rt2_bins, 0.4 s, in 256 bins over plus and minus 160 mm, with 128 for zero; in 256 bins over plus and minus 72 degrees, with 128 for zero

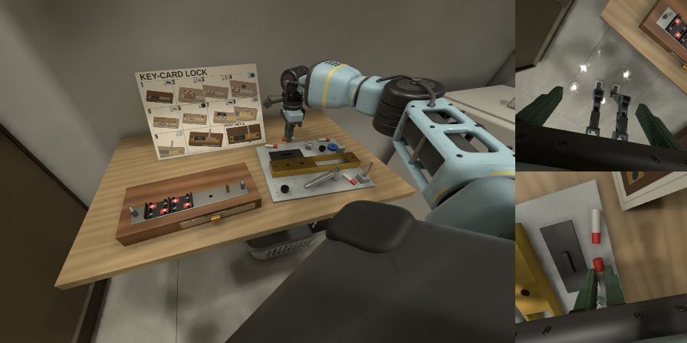R 588 -540 55, 0 0 -100, 86 -52 0, 13. L 404 154 283, 0 0 -100, 0 -100 0, 110. Base. Head -40 43. Camera 198 -54 450, 55 -47 -69, -65 -76 0

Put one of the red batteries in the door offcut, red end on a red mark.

0 125 198 157 128 128 132 255 128 128 128 128 128 128 0 128 128 128 128 128
